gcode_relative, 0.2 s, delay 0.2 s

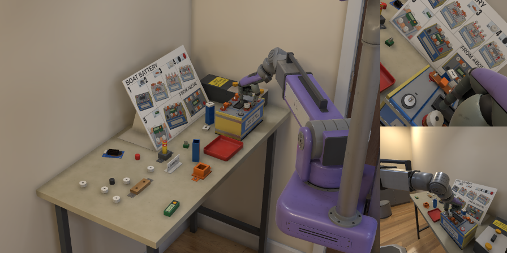R 485 -477 140, 0 -1 -100, 100 6 0, 13, tips 15 25 122, 15 69 123, 7 36 86, -8 31 78, -18 32 70. Base. Camera -220 1504 1245, 37 -78 -50, -90 -44 0

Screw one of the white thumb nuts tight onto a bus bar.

G91 G1 X-0.3 Y0.1 Z-0.8 A0.2 B0.2 C24.8 S8.0
M100 (thumb) 0.2 4.3 0.5
M100 (index) 0.0 -2.9 0.0
